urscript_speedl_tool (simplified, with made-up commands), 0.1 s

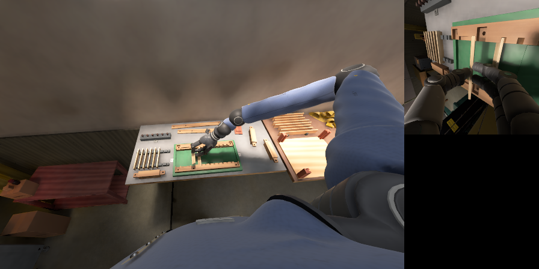R -47 748 466, -63 77 -7, 77 64 7, 0, tips 0 -12 176, 15 10 178, -15 10 178. Base. Head -15 50. Camera 837, 0 77 63, 100 0 0

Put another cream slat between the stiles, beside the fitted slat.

speedl(in_tool([-0.005, 0.174, -0.137, -0.19, -0.08, 0.03]), a=5)
rq_move(255)
set_thumb([0.000, 0.000, 0.000])
set_index([0.000, 0.000, 0.000])
set_middle([0.000, 0.000, 0.000])
set_base([0.000, 0.000, 0.00])
set_head([0.00, 0.00])
